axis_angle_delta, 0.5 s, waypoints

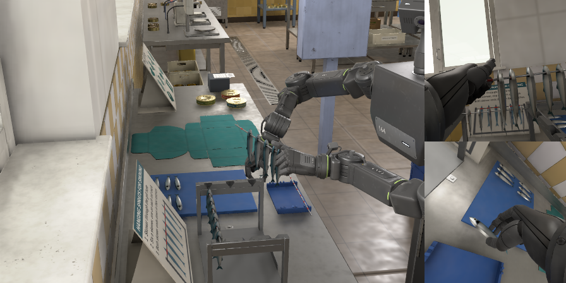R 435 -266 83, -21 8 -97, 90 -38 -22, 13, tips 13 25 104, 20 51 105, 5 50 105, -8 35 48, -18 35 43. L 511 24 279, 59 -64 -49, -73 -16 -67, 0, tips 45 -84 65, 19 -39 47, 4 -37 45, -10 -35 39, -24 -37 42. Base. Camera 1015 1214 890, -25 -89 -39, -96 28 -2

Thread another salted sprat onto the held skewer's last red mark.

right position: 4.6 -0.3 8.2; rotation: 0.87 0.44 0.23 35.1; gripper: 0.0; thumb: 0.1 1.2 -0.3; index: -0.1 -0.6 -0.2; middle: -0.1 -0.6 -0.2; ring: 0.0 0.1 -0.1; little: 0.0 -0.1 0.1
left position: 0.0 0.0 0.0; rotation: -0.91 0.28 -0.30 0.1; thumb: 0.0 0.0 0.0; index: 0.0 -0.2 -0.1; middle: 0.0 -0.1 0.0; ring: 0.0 -0.1 -0.1; little: 0.0 0.0 0.0
base: 0.0 0.0 0.0
